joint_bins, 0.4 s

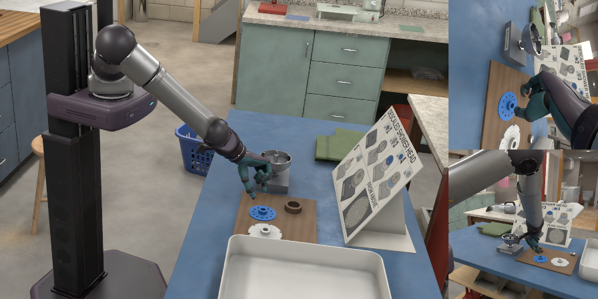R joints 54 66 49 102 -9 7 -106, 593 -47 898, 45 -16 -88, 33 94 0, 22, tips 15 21 125, 16 72 125, 6 43 75, -10 40 66, -21 39 60. Torso joints 762. Base. Camera 984 -1379 1701, -32 84 -44, 92 39 7

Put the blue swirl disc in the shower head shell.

125 135 125 117 127 130 129 57 128 128 128 128 128 128 128 128 128 128 128 128 128 128 128 128 128 128 128
